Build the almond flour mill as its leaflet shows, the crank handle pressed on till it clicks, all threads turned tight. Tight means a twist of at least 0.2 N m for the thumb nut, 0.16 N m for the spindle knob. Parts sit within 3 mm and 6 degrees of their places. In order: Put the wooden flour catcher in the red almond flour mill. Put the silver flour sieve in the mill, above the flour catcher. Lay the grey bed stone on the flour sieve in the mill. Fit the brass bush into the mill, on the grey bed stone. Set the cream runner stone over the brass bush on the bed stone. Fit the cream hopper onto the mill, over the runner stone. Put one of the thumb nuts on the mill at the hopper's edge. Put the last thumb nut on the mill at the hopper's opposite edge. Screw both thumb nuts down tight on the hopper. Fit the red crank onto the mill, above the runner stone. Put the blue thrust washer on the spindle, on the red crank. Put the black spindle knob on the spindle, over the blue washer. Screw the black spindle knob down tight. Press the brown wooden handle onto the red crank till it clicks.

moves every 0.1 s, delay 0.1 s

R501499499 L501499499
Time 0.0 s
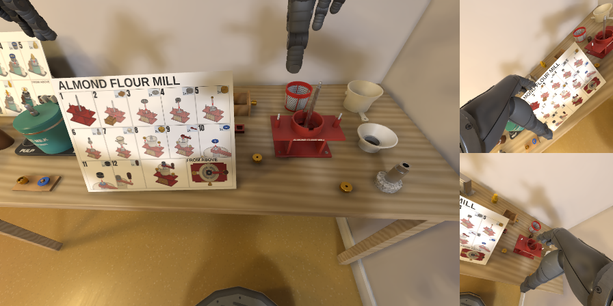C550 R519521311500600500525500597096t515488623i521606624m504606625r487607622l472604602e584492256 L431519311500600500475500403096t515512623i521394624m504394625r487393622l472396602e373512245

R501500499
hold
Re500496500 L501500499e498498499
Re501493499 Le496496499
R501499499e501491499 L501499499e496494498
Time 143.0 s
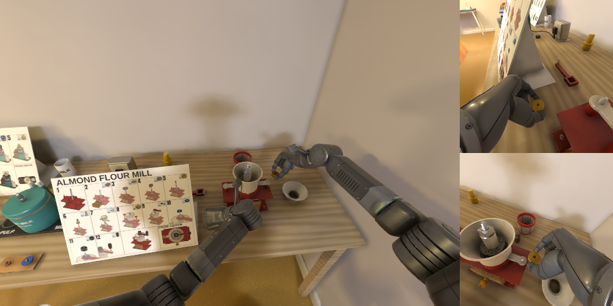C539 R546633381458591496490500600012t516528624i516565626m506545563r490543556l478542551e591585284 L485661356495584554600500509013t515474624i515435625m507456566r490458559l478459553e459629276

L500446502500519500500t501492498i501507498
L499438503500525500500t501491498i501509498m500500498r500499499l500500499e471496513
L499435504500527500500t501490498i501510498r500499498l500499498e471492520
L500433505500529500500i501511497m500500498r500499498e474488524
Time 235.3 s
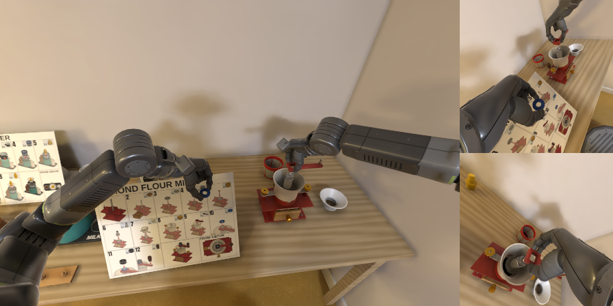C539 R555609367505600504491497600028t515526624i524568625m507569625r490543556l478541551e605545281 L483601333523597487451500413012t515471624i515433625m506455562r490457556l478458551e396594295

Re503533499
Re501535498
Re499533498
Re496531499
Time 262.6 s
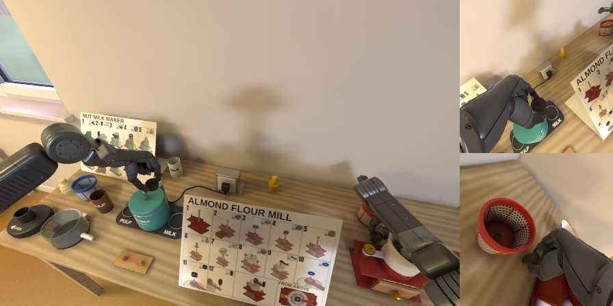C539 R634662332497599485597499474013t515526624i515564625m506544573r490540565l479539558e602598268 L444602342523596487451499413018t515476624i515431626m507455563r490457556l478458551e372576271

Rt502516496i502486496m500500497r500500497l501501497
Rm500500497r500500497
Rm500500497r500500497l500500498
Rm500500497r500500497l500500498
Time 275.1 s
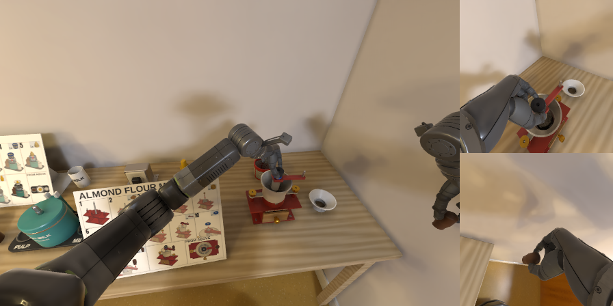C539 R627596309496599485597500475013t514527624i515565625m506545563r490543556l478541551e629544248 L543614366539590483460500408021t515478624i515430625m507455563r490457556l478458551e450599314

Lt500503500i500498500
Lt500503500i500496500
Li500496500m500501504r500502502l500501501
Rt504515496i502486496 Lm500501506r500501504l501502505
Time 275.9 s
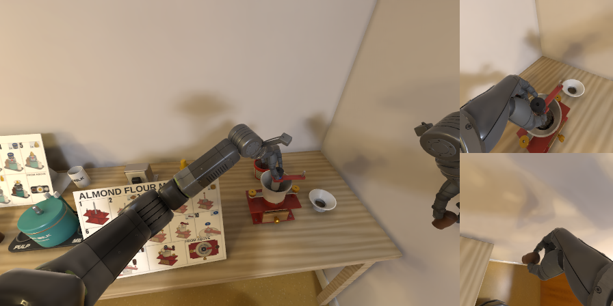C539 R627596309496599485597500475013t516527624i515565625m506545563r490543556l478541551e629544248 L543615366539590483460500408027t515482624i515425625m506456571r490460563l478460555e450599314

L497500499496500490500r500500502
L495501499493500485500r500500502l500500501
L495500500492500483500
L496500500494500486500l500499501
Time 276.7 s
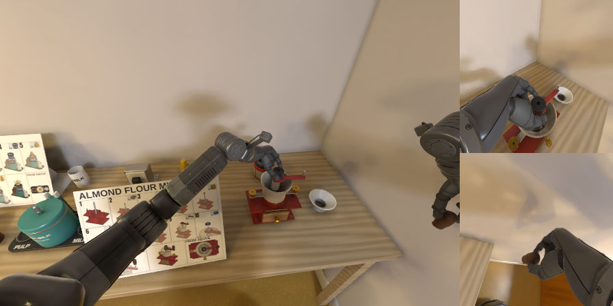C539 R627596309496599485597500475013t515527624i515565625m506545563r490543556l478541551e629544248 L543615366559577474460500408027t515482624i515424625m506457574r490460566l479461559e446605310

L496499499
L485499496
L477499492e478503496
L488499490
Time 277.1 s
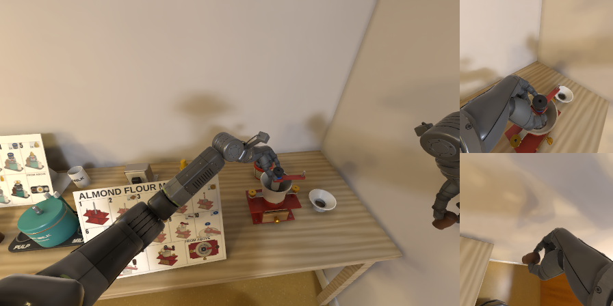C539 R627597309496599485597500475013t515527624i515565625m506545563r490543556l478541551e629544248 L539615365559577475460500408027t515482624i515423625m506457574r490460566l479461560e444606309

L507499488
L521499488i500505500
L526499489i502507500
L525500503i503512500
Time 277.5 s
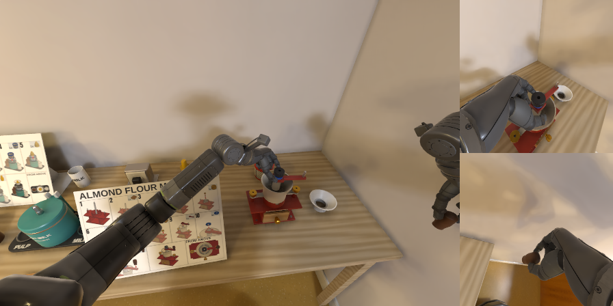C539 R627596309496599485597500475013t515527624i515565625m506545563r490543556l478541551e630544248 L542615362559577475461500408031t515482624i513416625m506457574r490460566l479461560e443606308

L518499520500501500500i502512499
L501498525i500504500
L485499517i499498500
L475499512
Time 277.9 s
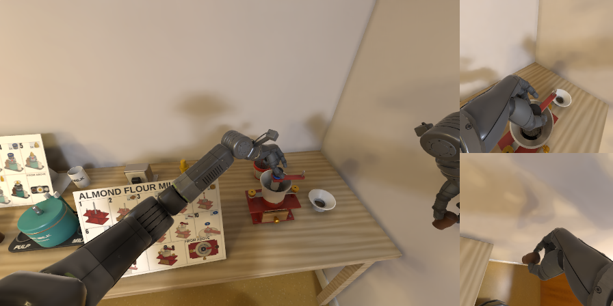C539 R627597309496599486597500475013t515527624i515565625m506545563r490543556l478541551e629544248 L546615369559577474459500409028t517485625i515428625m506457574r490460566l479461560e450603311

L472498508t497495500i500497500
L475499493t496491499
L483500476t497491499
L499500473t500498500
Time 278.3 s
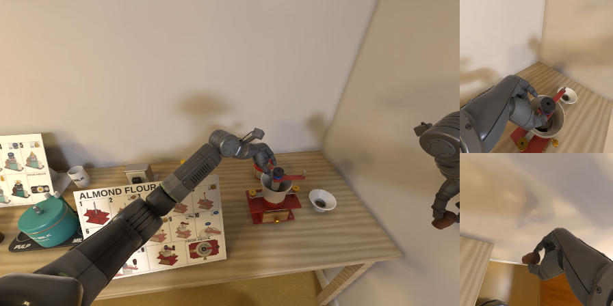C539 R627597309496599485597500475013t515527624i515565625m506545563r490543556l478541551e629544248 L538615368559577474460500408026t515482624i515424625m506457574r490460566l479461560e444604310

L513498481t501501500
L522499487
L526499489i501506500
L524500503i502511500
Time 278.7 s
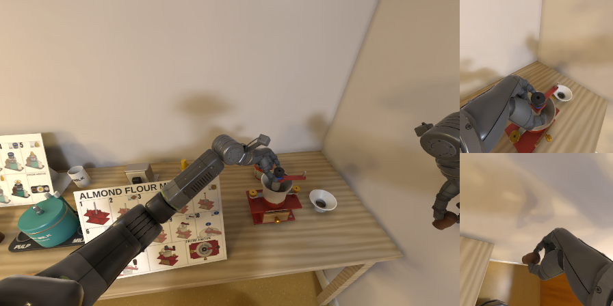C539 R627597309496599485597500475013t515527624i515565625m506545563r490543556l478541551e630544248 L542615362559577475461500408031t515482624i514415625m506457574r490460566l479461560e443607308

L516499520i502511500
L500498524i501503500
L485499518i500499500
L476499512
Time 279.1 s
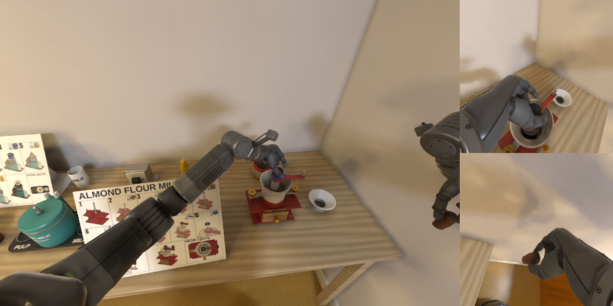C539 R627597309496599486597500475013t515527624i515565625m506545563r490543556l478541551e629544248 L546615368559577474459500409028t517484624i516427625m506457574r490460566l479461560e450603311

L473499509t497495500
L475499494t496491500i500499500
L482500476t497491500e476510491
L498499473t499498500
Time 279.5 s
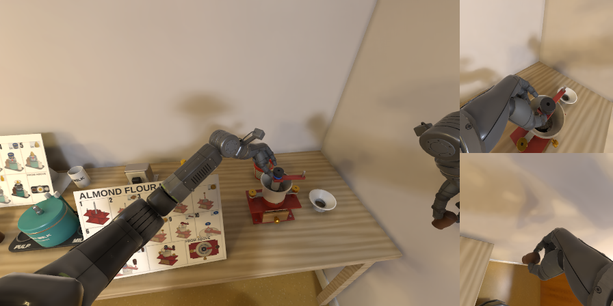C539 R627597309496599485597500475013t515527624i515565625m506545563r490543556l478541551e629544248 L537615367559577474460500408025t514481625i515425625m506457574r490460566l479461560e441605309

L513498481t501501500
L522499487t501502500i500501500
L526499488i502506500
L524499503i502511500
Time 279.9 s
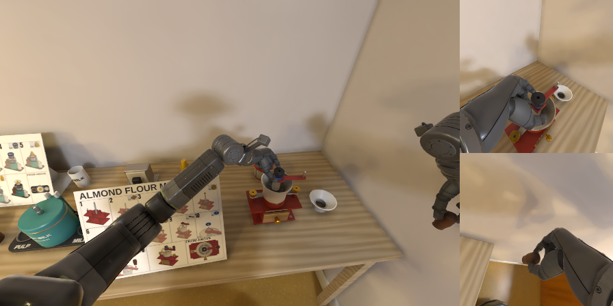C539 R627597309496599485597500475013t515527624i515565625m506545563r490543556l478541551e630544248 L542615362559577475461500408031t515482625i514416625m506457574r490460566l479461560e443606308

L517499521i501511500
L500498525i500503500
L485499518i500499500
L475499512i500498500
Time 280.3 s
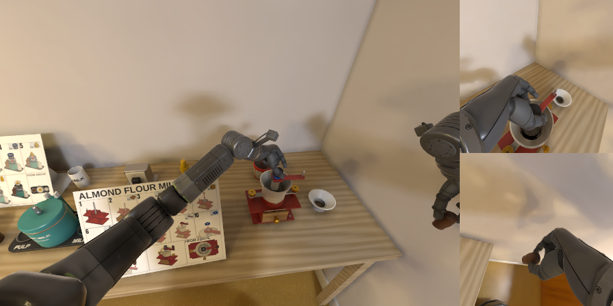C539 R627597309496599486597500475013t515527624i515565625m506545563r490543556l478541551e629544248 L546615368559577474459500409028t517485625i515427625m506457574r490460566l479461560e449603311

Rt502515496 L472499508i500498500
L475499493t496491499
L482500477t498491499
L499499473t500498500
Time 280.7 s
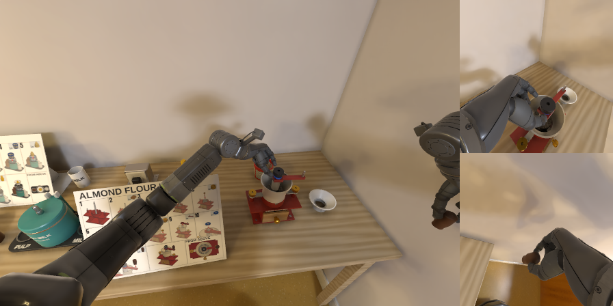C539 R627597309496599485597500475013t515527624i515565625m506545563r490543556l478541551e629544248 L538615368559577474460500408027t515482624i515424625m506457574r490460566l479461560e444604310

L513498481
L522499487t500502500
L526500489t500501500i502506500
L524500503i502511500
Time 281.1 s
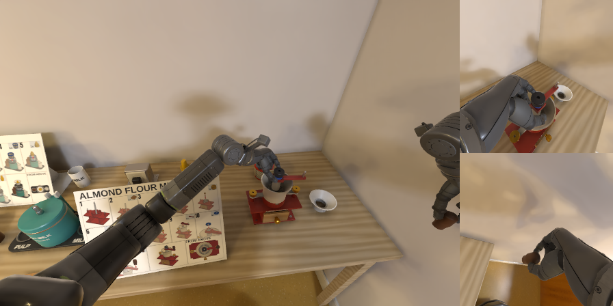C539 R627597309496599485597500475013t515527624i515565625m506545563r490543556l478541551e630544248 L542615362559577475461500408031t515482624i514415625m506457574r490460566l479461560e443607308

L516499520i501511500
L500498525i500503500
L485499518i500499500
L475499512i500497500
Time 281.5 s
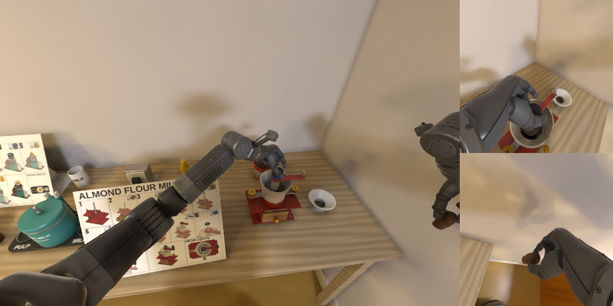C539 R627597309496599486597500475013t515527624i515565625m506545563r490543556l478541551e629544248 L546615368559577474459500409029t517485625i515427625m506457574r490460566l479461560e450603311

L472498508
L475498494t497491499
L483500476t498492499e477510491
L499500473t500498500
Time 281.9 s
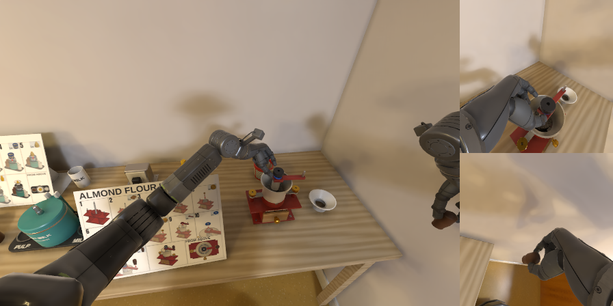C539 R627597309496599485597500475013t515527624i515565625m506545563r490543556l478541551e629544248 L538615368559577474460500408027t515482624i515424625m506457574r490460566l479461560e444604310

L513499480t501501500
L522498487
L526499489t500501500i501506500
L524499504i502512500
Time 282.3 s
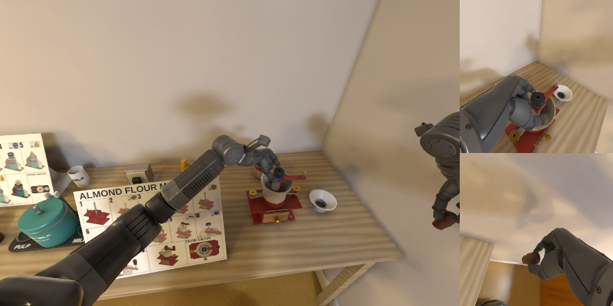C539 R627597309496599485597500475013t515527624i515565625m506545563r490543556l478541551e629544248 L544615361559577475460500408030t515482624i514417626m506457574r490460566l479461560e445607308

L516499521i502511499
L500498525i501503500
L486499516i500499500
L481499500i499497500
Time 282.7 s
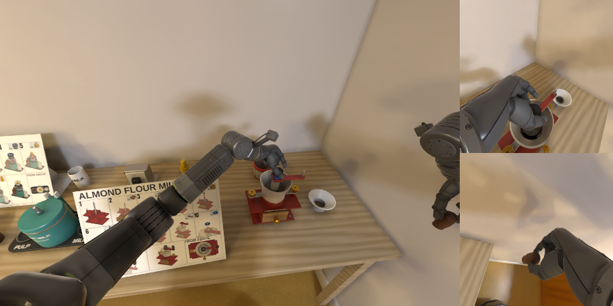C539 R627597309496599486597500475013t515527624i515565625m506545563r490543556l478541551e629544248 L547615368559577474459500409028t517485625i516427625m506457574r490460566l479461560e449603311

L484499491
L491499490t497494499i500499500
L497499494t499498500
hold
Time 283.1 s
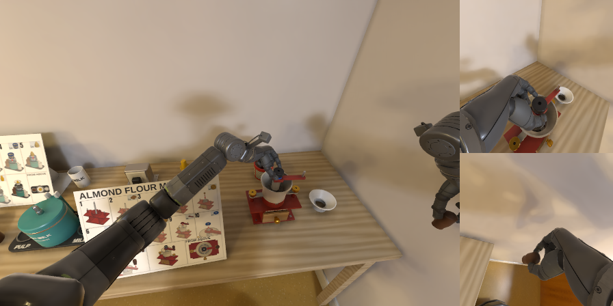C539 R627596309496599485597500475013t515527624i515565625m506545563r490543556l478541551e629544248 L542615366559577474460500408026t514482624i515424625m506457574r490460566l479461560e445605310

hold
hold
L486499495
L477499492
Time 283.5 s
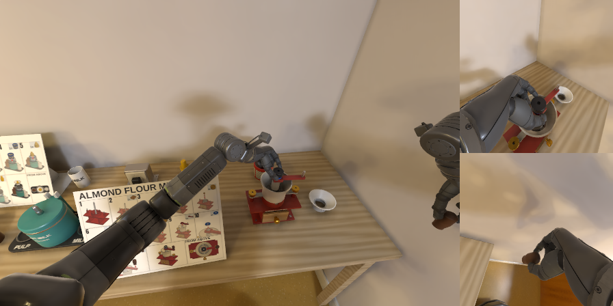C539 R627597309496599485597500475013t515527624i515565625m506545563r490543556l478541551e629544248 L542615366559577474460500408026t514482624i515424625m506457574r490460566l479461560e445605310

L487499490
L508499489
L522499488499501500500i500505500
L527499489
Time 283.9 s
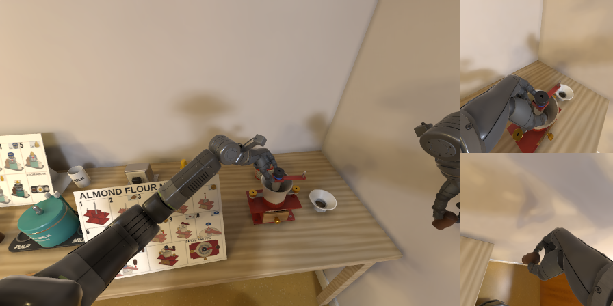C539 R627596309496599485597500475013t515527624i515565625m506545563r490543556l478541551e630544248 L540615363559577475461500408030t514482624i513417625m506457574r490460566l479461560e442607308

L525500503i502512500
L517499520i502512500
L500498524i501503500
L484499518i500498500
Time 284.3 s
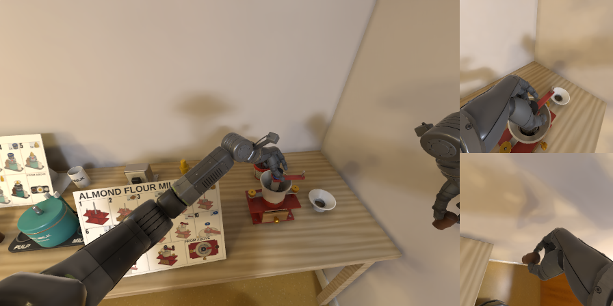C539 R627597309496599486597500475013t515527624i515565625m506545563r490543556l478541551e629544248 L548615367559577473459499409025t514482624i515428625m506457574r490460566l479461560e449604310

L475500512
L473499509i499497500
L476499493t496492499
L483500476t498492499e475511491
